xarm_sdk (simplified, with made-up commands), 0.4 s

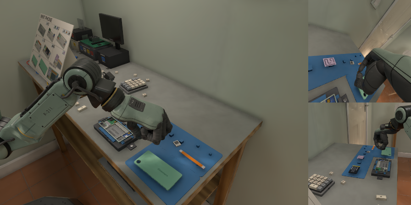R 377 -412 47, 11 -10 -99, 42 -89 14, 0, tips 23 43 129, 24 68 131, 8 53 80, -13 50 71. Camera 40 -660 461, 67 48 -56, 58 -82 -2
arm.set_servo_cartesian([377.0, -412.0, 47.1, 171.8, -3.3, 25.9])
arm.set_gripper_position(0)
arm.move_thumb(22.6, 43.3, 128.8)
arm.move_index(24.5, 67.9, 130.6)
arm.move_middle(8.3, 52.6, 80.4)
arm.move_ring(-13.3, 49.6, 71.4)

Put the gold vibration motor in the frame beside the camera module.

arm.set_servo_cartesian([366.3, -318.4, 58.7, 167.0, 1.6, 47.9])
arm.move_thumb(23.3, 48.8, 126.1)
arm.move_index(25.5, 62.9, 128.3)
arm.move_middle(8.3, 53.6, 76.8)
arm.move_ring(-13.3, 51.1, 68.8)
